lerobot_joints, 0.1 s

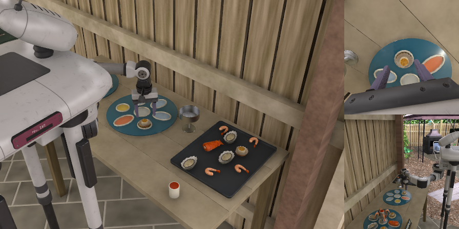R joints -70 95 89 125 84 88 78, 630 50 83, -1 -1 -100, -73 68 0, 65. Torso joints 661. Base. Camera -340 -847 1051, 64 49 -60, 61 -79 0
{"j1.pos": -70.1, "j2.pos": 95.4, "j3.pos": 88.7, "j4.pos": 124.9, "j5.pos": 84.3, "j6.pos": 87.9, "j7.pos": 78.4, "grip.pos": 59, "t1.pos": 660.7, "forward.pos": 0.0, "left.pos": 0.0, "turn_left.pos": 0.0}

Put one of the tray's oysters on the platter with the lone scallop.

{"j1.pos": -64.5, "j2.pos": 97.9, "j3.pos": 84.4, "j4.pos": 124.5, "j5.pos": 80.1, "j6.pos": 90.4, "j7.pos": 77.8, "grip.pos": 55, "t1.pos": 660.8, "forward.pos": -0.2, "left.pos": 0.1, "turn_left.pos": 0.0}
